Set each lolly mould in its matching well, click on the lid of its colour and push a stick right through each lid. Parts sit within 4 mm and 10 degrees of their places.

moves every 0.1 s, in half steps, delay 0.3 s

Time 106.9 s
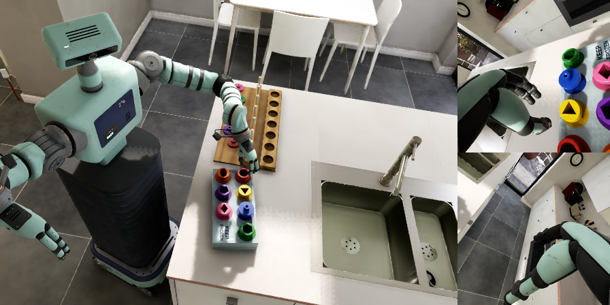C551 R421668316500600500589500455081t513490603i518589604m503590605e351678335 L533745428501600499433501574032t512483604i520438605m505438605e510726515

L490500611501494503500
L490498611502494501500e443474599
L488498610500494500500e431472599
L488500610499494502500e421464596
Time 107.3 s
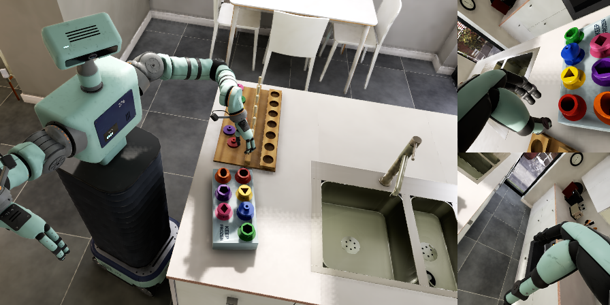C551 R421668316500600500589500455081t513490603i518589604m503590605e352678335 L531745451501600500431501572032t512483604i520438605m505438605e503724538

L489506606501496503500e419460584
L491528590502496501500e426482562
L493552570e438512540
L495566547502498501500e452538524
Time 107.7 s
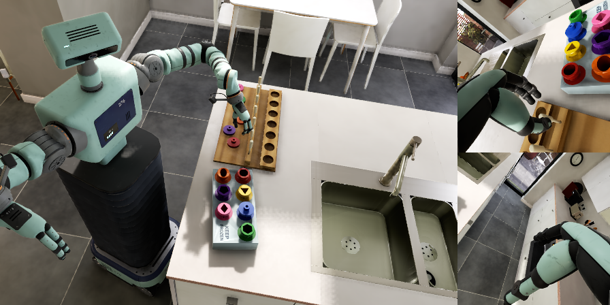C551 R421668316500600500589500455081t513490603i518589604m503590605e351678335 L529745475500600499427501569032t512483604i520438605m505438605e488717560

L497572528502498501500e465550509
L499572516e475552500
L499568510
L498564506
